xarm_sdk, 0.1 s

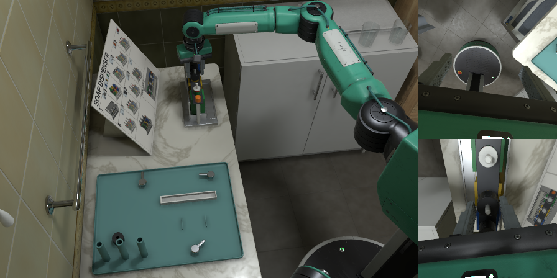R 231 -865 165, 0 -1 -100, 96 -29 0, 38. L 578 -17 360, 0 0 -100, 0 -100 0, 110. Base. Camera 793 47 1175, -34 -50 -79, -83 56 0
right.set_servo_cartesian([230.6, -865.3, 164.8, 179.9, 0.6, 73.3])
right.set_gripper_position(296)
left.set_servo_cartesian([578.2, -17.3, 360.3, -179.9, 0.1, 0.1])
left.set_gripper_position(850)
base.move(0.0, 0.0, 0.0)

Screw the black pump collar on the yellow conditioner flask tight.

right.set_servo_cartesian([231.4, -865.0, 165.5, 180.4, 0.3, 101.8])
left.set_servo_cartesian([578.2, -17.1, 360.3, -179.8, 0.1, 0.1])
